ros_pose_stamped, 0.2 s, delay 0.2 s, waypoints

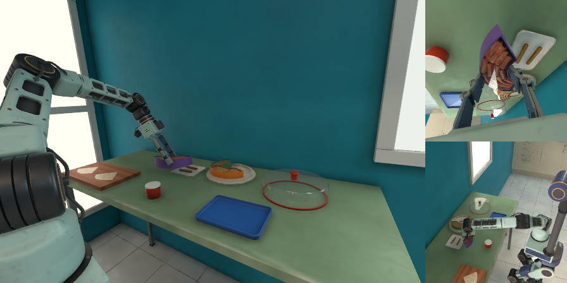R 526 293 109, 28 -38 -88, 80 60 0, 60. Base. Camera 21 -404 359, 73 64 -22, 65 -76 -5
pose: {position: {x: 0.5262, y: 0.2934, z: 0.1090}, orientation: {x: 0.434, y: 0.867, z: -0.110, w: 0.219}}
gripper: {position: 0.0600}
base: {forward: 0.0000, left: 0.0000, turn_left: 0.000}

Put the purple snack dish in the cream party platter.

pose: {position: {x: 0.5859, y: 0.2391, z: 0.1090}, orientation: {x: 0.222, y: 0.943, z: -0.059, w: 0.241}}
gripper: {position: 0.0553}
base: {forward: 0.0001, left: 0.0000, turn_left: 0.000}
